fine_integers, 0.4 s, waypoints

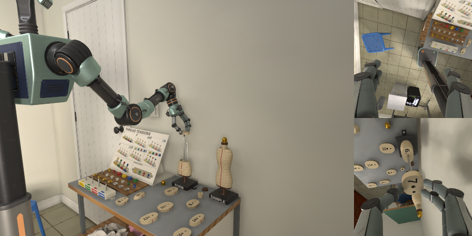R 589 -405 318, 1 -42 -91, 97 -23 11, 37, tips 0 -28 145, 12 29 147, -12 24 146. L 315 327 548, 0 0 -100, 0 -100 0, 126, tips 0 75 145, 12 -74 147, -12 -74 147. Base. Camera -498 -995 591, 85 50 -16, 50 -87 -2
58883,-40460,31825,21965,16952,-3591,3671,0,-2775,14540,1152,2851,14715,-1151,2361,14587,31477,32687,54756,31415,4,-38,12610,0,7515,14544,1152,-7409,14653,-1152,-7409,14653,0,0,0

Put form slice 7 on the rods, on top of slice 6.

58824,-40391,22274,21968,16956,-3589,2206,0,-1912,14337,1152,1792,14503,-1152,2005,14484,31447,32671,54767,31421,1,-20,12610,0,7515,14544,1151,-7409,14653,-1151,-7409,14653,-6,-7,0
